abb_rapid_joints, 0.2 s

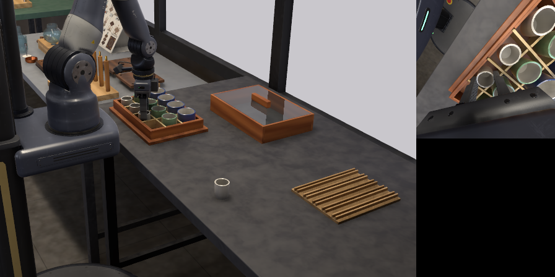R joints -16 30 127 0 23 47, 313 71 58, 1 0 -100, 52 85 0, 37. Torso joints 566. Base. Camera -392 -1458 790, 47 76 -44, 86 -52 3
MoveAbsJ [-15.6,29.9,126.8,-0.3,23.0,47.2], vmax, fine, tool0;
g_MoveTo 37.2;
Set_torso [566.3];
Set_base [0.0,0.0,0.0];

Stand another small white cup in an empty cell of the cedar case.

MoveAbsJ [-15.5,30.2,126.8,-0.2,22.7,47.1], vmax, fine, tool0;
g_MoveTo 28.8;
